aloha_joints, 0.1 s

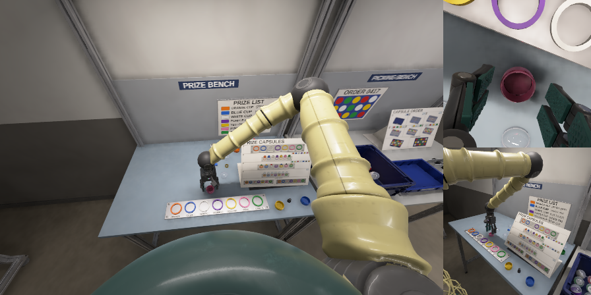R joints 100 22 48 115 83 52 -89, 580 -20 54, -1 -1 -100, 0 100 -1, 66. Torso joints 837. Base. Camera 130 -14 827, 69 -12 -71, -17 -99 0
[1.751, 0.384, 0.834, 2.005, 1.447, 0.905, -1.545, 0.59, 0.837, 0.000, 0.000, 0.000]

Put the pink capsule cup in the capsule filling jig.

[1.724, 0.373, 0.820, 1.991, 1.412, 0.886, -1.526, 0.59, 0.837, 0.000, 0.000, 0.000]
